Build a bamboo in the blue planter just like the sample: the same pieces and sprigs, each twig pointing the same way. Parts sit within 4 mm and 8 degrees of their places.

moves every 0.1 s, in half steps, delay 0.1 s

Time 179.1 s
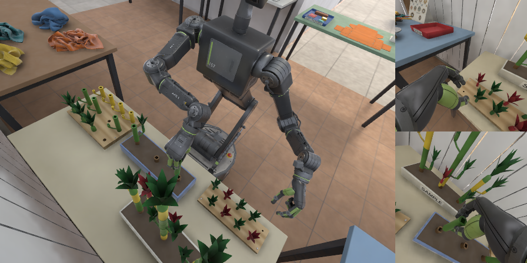C553 R504670337497600499439497421017t515529625i524561626m507562625r490543556l478542551e475628419 L608691303438576480469500595028t515475625i524432625m506432625r490459566l479461560e642676408

L468592496499494498500
L452568502
L456544503
L470526502
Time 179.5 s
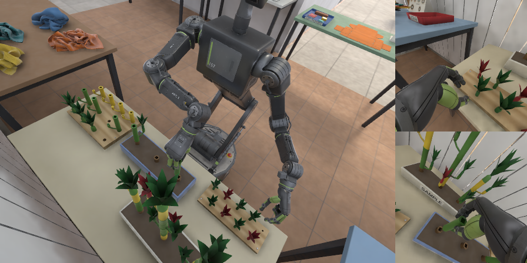C553 R504670337497600499439497421017t515529625i524561626m507562625r490543556l478542551e475628419 L601710303439576478466500594028t515475625i524432625m506432625r490459566l479461560e633681411

L484512500
hold
hold
hold
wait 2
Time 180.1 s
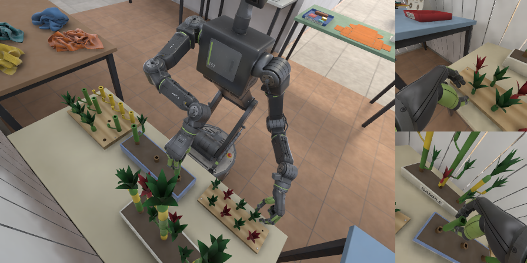C553 R504670337497600499439497421017t515529625i524561626m507562625r490543556l478542551e475628419 L598712302440576478466500594028t515475625i524432625m506432625r490459566l479461560e630683411

hold
R497500503 L498500504
R495500504
L497500503
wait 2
R507508502496502498500e500500500
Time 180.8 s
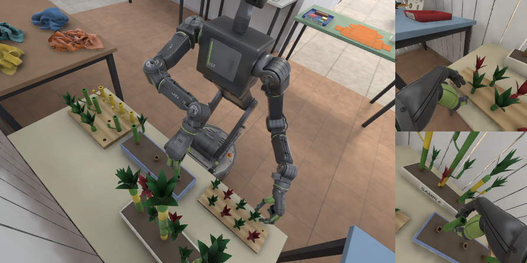C553 R504670337497600499439497421017t515529625i524561626m507562625r490543556l478542551e474628420 L598712303440577478466500594028t515475625i524432625m506432625r490459566l479461560e630683411

R513516502495504497500t503509498e502500499
R510518502e502498499
R504514502e500492497
R500512503
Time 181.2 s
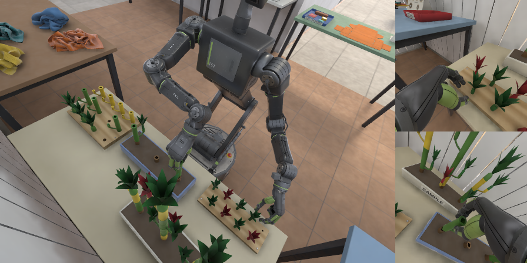C553 R506672337498600496438496422018t516529625i524561626m507562625r490543556l478542551e474628419 L598712303440576478466500594028t515475625i524432625m506432625r490459566l479461560e630683412

R500512503
R498514501
R498512501
R500508503
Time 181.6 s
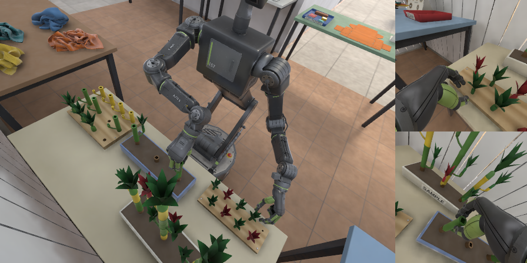C553 R506675337498600496438496422018t516529625i524561626m507562625r490543556l478542551e474628419 L598712303440576478466500594028t515475625i524432625m506432625r490459566l479461560e630683411

hold
hold
R498500501t501509498i498492497m500499500
hold
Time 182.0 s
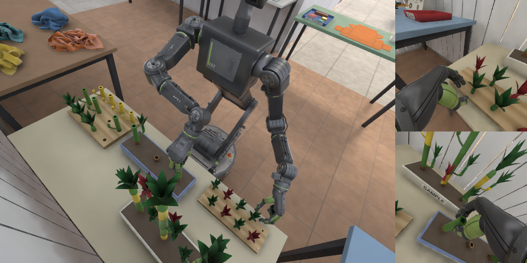C553 R506676338498600496438496422018t516529625i524561626m507562625r490543556l478542551e474628420 L598712303440576478466500594028t515475625i524432625m506432625r490459566l479461560e630683411

hold
hold
R500506503
R500514503498496501500
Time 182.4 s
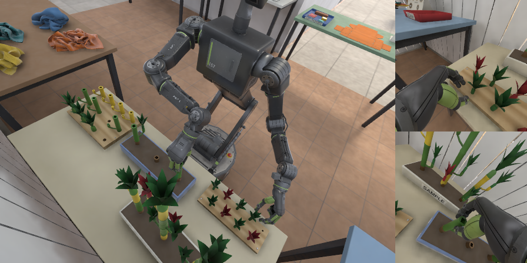C553 R506676337498600496438496422018t515529625i524561626m506562625r490543556l478542551e474628420 L598712303440576478466500594028t515475625i524432625m506432625r490459566l479461560e630683411

R498516501
R498512501499496498500t501507499i499495499
R498508501t500502500i500498500m500499500
Rt500499500i500501500m500501500
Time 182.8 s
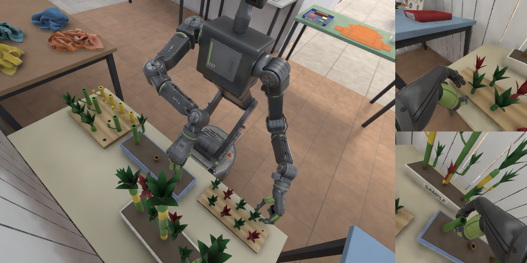C553 R506679338498600496440495420018t515529625i524561626m506562625r490543556l478542551e474630420 L598712303440576478466500594028t515475625i524432625m506432625r490459566l479461560e630683411

Rt500497500i500503500m500503500
Rt500495500i500505500m500506500
Rt500490499i500513499m500511500r500498503l500499501
Rt500494499i500509499m500508500r500497504l501498505
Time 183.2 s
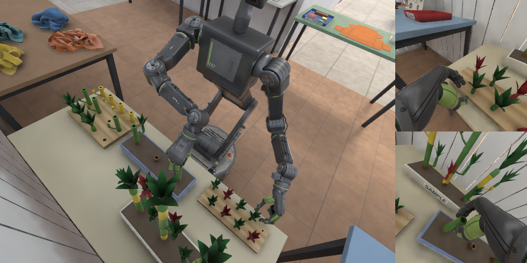C553 R506679337498600496440495420026t515525625i524565626m507566625r490543556l478542551e474630420 L598712303440576478466500594028t515475625i524432625m506432625r490459566l479461560e630683411

Rr500498507l500499504
Rt500501500l500499503
Rr500499503l500500502
Rr500500502
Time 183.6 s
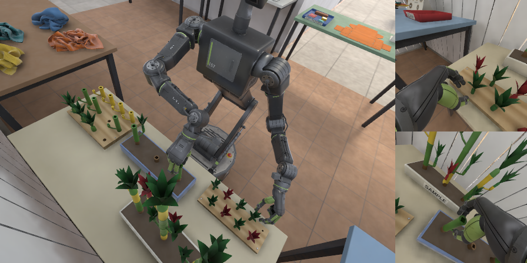C553 R506679337498600496440495420038t515520624i524573625m507573625r490540563l478540556e474630420 L598712303440576478466500594028t515475625i524432625m506432625r490459566l479461560e630683411

Rr500500502l501500502
R498498501r500500502
R500484503r500500502l500500502
R498466504
R486460514
R470464530
